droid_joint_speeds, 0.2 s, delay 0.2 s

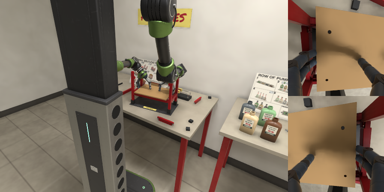R joints -1 21 63 49 -83 85, 603 -109 887, 4 15 -99, -1 -99 -15, 93, tips 0 -59 145, 12 51 148, -12 51 148. L joints -3 23 62 48 -83 85, 606 97 887, 4 -14 -99, -2 -99 14, 92, tips 0 59 145, 12 -50 148, -12 -50 148. Torso joints 761. Base. Camera -631 -513 1477, 81 40 -44, 45 -89 1

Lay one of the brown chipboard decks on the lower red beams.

[0.03, -0.03, 0.13, -0.01, -0.08, 0.05, 0.31, 0.000, 0.000, 0.000, 0.000, 0.008, -0.001, 0.000, 0.008, 0.000, 0.02, -0.03, 0.14, -0.01, -0.09, 0.07, 0.30, 0.000, 0.000, 0.000, 0.000, -0.019, 0.000, 0.000, -0.019, 0.000, 0.000, 0.000, 0.000, 0.00]
